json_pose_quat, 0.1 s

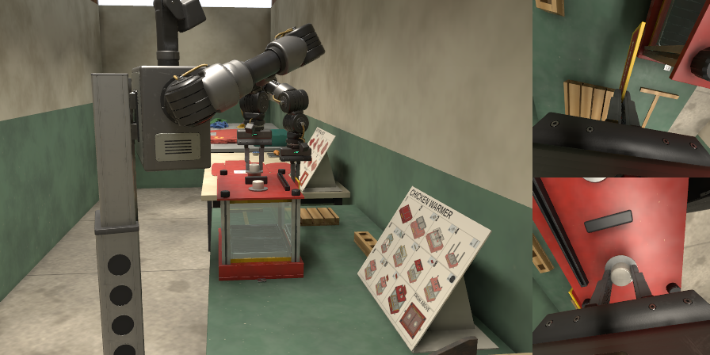R 325 62 283, 0 0 -100, -98 22 0, 33. L 515 180 202, 0 0 -100, -97 22 0, 3. Base. Camera -134 -1461 566, 31 93 -20, 95 -31 0
{"right": {"position": [0.325, 0.062, 0.283], "rotation": [0.001, 0.625, -0.781, 0.000], "gripper": 0.033}, "left": {"position": [0.515, 0.180, 0.202], "rotation": [0.002, -0.624, 0.782, -0.001], "gripper": 0.003}, "base": [0.000, 0.000, 0.000]}

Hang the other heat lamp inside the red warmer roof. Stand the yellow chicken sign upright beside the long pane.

{"right": {"position": [0.325, 0.062, 0.280], "gripper": 0.000}, "left": {"gripper": 0.000}}
